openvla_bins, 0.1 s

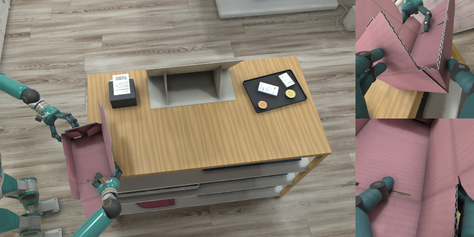R -307 224 1414, -28 -46 84, 86 -52 0, 61, tips 0 -39 145, 12 39 147, -12 38 147. L -474 63 1436, 74 67 -8, -59 70 41, 87, tips 0 54 145, 12 -50 146, -12 -50 146. Base. Camera 2203, 1 -47 -88

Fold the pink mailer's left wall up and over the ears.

128 128 128 128 128 128 118 128 128 128 128 127 128 128 128 128 131 133 127 126 120 131 144 128 128 128 128 128 128 128 128 128 128 128 128
